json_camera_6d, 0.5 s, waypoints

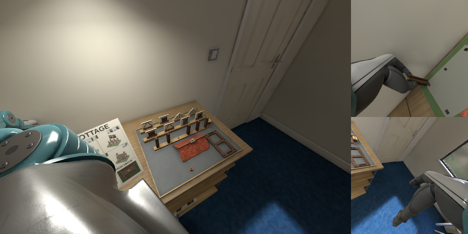R 407 194 249, 0 75 66, 68 -48 55, 96, tips 15 -12 123, 21 106 124, 4 106 125. L -722 106 628, -18 80 57, 47 58 -66, 3, tips 16 -35 124, 16 -60 125, 6 -45 63. Base. Head 43 41. Camera 619, 0 -75 -66
{"right": {"position": [0.407, 0.194, 0.249], "rotation": [-0.731, -0.451, 0.512, 0.683, -0.483, 0.548], "gripper": 0.096, "thumb": [0.015, -0.012, 0.123], "index": [0.021, 0.106, 0.124], "middle": [0.004, 0.106, 0.125]}, "left": {"position": [-0.722, 0.106, 0.628], "rotation": [0.864, -0.149, 0.481, 0.470, 0.582, -0.663], "gripper": 0.003, "thumb": [0.016, -0.035, 0.124], "index": [0.016, -0.060, 0.125], "middle": [0.006, -0.045, 0.063]}, "base": [0.000, 0.000, 0.000], "head": [0.751, 0.722]}

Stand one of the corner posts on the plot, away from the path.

{"right": {"position": [0.407, 0.194, 0.249], "rotation": [-0.731, -0.452, 0.512, 0.683, -0.483, 0.548], "gripper": 0.096, "thumb": [0.015, -0.012, 0.123], "index": [0.021, 0.106, 0.124], "middle": [0.004, 0.106, 0.125]}, "left": {"position": [-0.724, 0.108, 0.626], "rotation": [0.824, -0.192, 0.534, 0.536, 0.572, -0.621], "gripper": 0.000, "thumb": [0.017, -0.047, 0.120], "index": [0.018, -0.049, 0.121], "middle": [0.006, -0.045, 0.063]}, "base": [0.000, 0.000, 0.000], "head": [0.749, 0.722]}
